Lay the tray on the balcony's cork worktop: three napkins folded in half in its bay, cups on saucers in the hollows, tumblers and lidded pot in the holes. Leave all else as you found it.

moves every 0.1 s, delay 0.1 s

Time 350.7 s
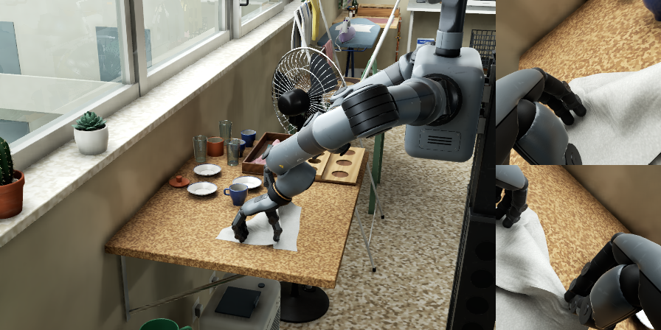C522 R523679633499600497400499510000t515541621i523547624m506550625r487548621e581638717 L508692597499600503597502478068t513508620i526423625m506423624r485422621e562586530

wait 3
L500501499
L501497499
L501492498
L501489499
L502493500
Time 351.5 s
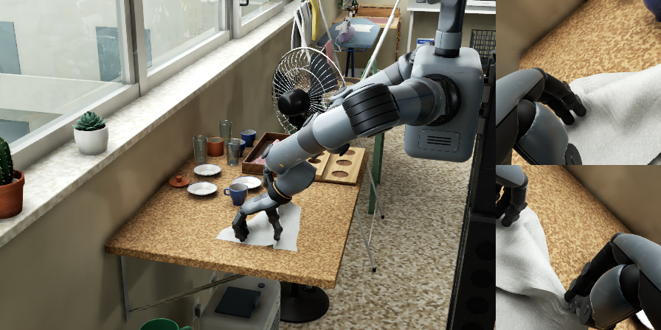C522 R522680633499600497400500510000t515541621i523547624m506550625r487548621e581638717 L508691596500600502598501478068t513508620i526423625m506423624r485422621e563585529

hold
R500500500 L500500500
hold
L500500500t501497501i501491500m500493500r499492500
Lt503487503m500491500r499491500
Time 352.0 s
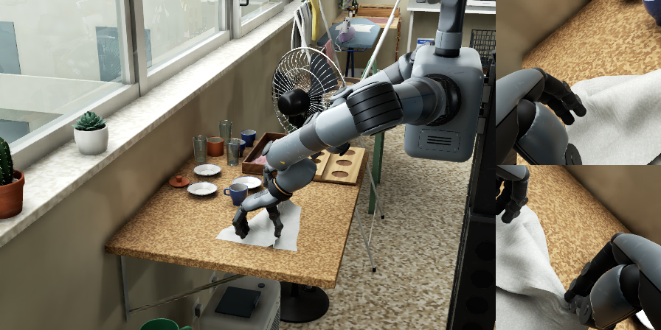C522 R522679633499600497400499510000t515541621i523547624m506550625r487548621e581638717 L509689596500600502598501478068t513508620i526423625m506423624r485422621e564584528

L502499500t503486503
L503499500t503489502
L503499499
L503499499
L503499499
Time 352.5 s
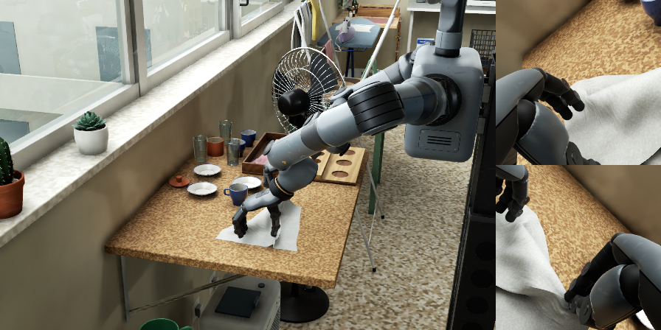C522 R522679633499600497400499510000t515541621i523547624m506550625r487548621e581638717 L510689596500600502598501478063t517493623i527414625m506414624r484414621e565584528

L503499500
L502500500
L501500500
hold
hold
L501502500
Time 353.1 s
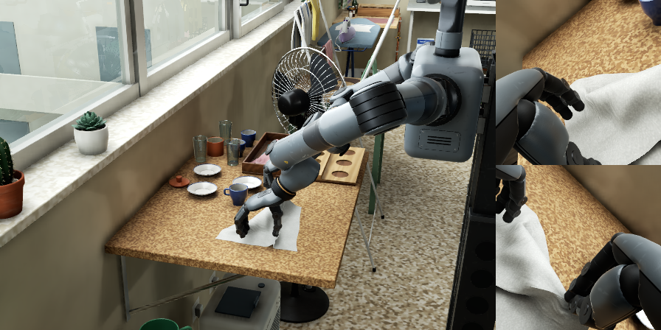C522 R522679633499600497400499510000t515541621i523547624m506550625r487548621e581638717 L511689596500600502598501478063t517493623i527414625m506414624r484414621e565584527

L501504500501500501500
L500505500
L500505500
L500504500500499500500
L500504501
